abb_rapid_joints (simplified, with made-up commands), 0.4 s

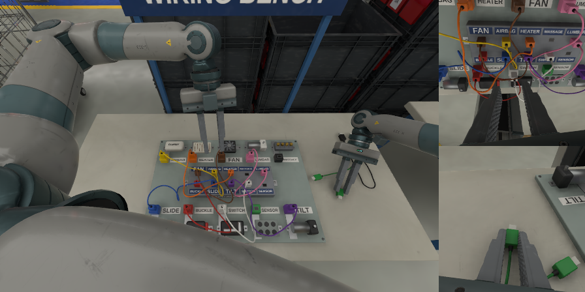R joints 76 37 -113 69 -62 102 -150, 471 -334 7, -79 2 -61, 2 100 0, 19. L joints 83 43 -82 127 -66 85 113, 372 122 218, -41 -22 -88, 48 -88 0, 33. Torso joints 795. Base. Head 19 57. Camera 122 22 644, 51 17 -84, 32 -95 0
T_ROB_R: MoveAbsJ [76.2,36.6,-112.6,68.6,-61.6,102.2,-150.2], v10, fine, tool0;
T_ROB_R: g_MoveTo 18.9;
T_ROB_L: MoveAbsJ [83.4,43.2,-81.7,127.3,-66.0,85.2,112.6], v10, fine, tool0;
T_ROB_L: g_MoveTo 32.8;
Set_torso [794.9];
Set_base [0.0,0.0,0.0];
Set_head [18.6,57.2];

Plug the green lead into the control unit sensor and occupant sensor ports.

T_ROB_R: MoveAbsJ [77.0,37.6,-112.2,68.9,-61.1,102.0,-149.2], v10, fine, tool0;
T_ROB_R: g_MoveTo 0.0;
Set_base [-0.1,-0.1,0.0];
